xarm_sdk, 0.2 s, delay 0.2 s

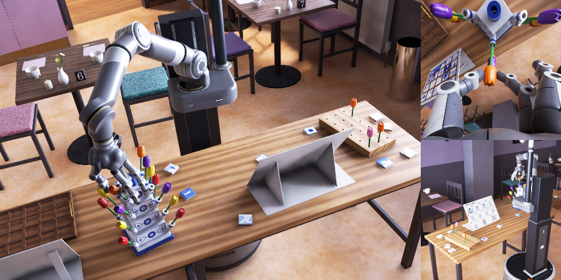R 659 -359 368, 3 -7 -100, 44 90 -5, 22, tips 0 -26 176, 30 95 176, 0 20 178, -30 95 176. Base. Camera 1730 -144 1296, -79 9 -60, 19 98 -10
arm.set_servo_cartesian([658.7, -358.6, 368.2, -177.1, 3.2, 154.0])
arm.set_gripper_position(125)
arm.move_thumb(0.0, -25.8, 175.6)
arm.move_index(30.3, 94.9, 176.2)
arm.move_middle(0.0, 19.9, 177.8)
arm.move_ring(-30.3, 94.9, 176.4)
base.move(0.0, 0.0, 0.0)

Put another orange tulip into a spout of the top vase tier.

arm.set_servo_cartesian([648.9, -354.5, 351.1, -177.2, 3.2, 154.0])
arm.set_gripper_position(43)
arm.move_thumb(0.0, -16.5, 172.7)
arm.move_index(30.3, 94.7, 176.2)
arm.move_middle(0.0, 7.5, 173.6)
arm.move_ring(-30.3, 95.7, 175.9)
